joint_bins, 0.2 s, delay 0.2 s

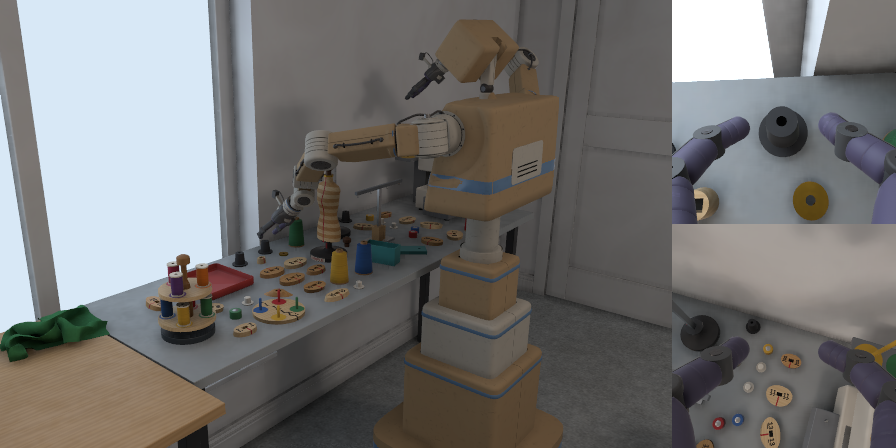R joints 142 53 -99 104 -77 10 -140, 490 -316 487, 68 19 -71, 26 -96 0, 47, tips 0 -32 146, 0 32 147. L joints 84 28 -121 69 -21 -26 -142, 634 285 70, 71 0 -71, 0 -100 0, 47, tips 0 32 146, 0 -32 146. Torso joints 483. Base. Camera -834 1638 721, 62 -72 -30, -76 -65 0

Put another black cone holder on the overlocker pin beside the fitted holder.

128 128 128 128 128 128 128 97 128 128 128 128 128 128 117 120 126 106 138 137 124 96 128 128 128 128 128 128 128 128 128 128
